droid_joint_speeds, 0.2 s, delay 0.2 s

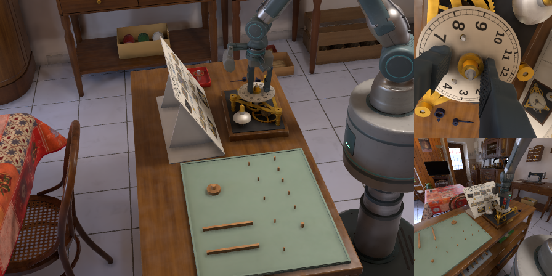R joints 16 27 118 4 30 64, 499 -129 119, 8 1 -100, 99 11 8, 41. Torso joints 165. Base. Camera 555 1607 1242, 5 -79 -61, -100 -3 -5

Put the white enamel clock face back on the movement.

[-0.01, -0.07, -0.04, -0.01, 0.11, 0.02, 0.49, 0.000, 0.000, 0.000, 0.00]
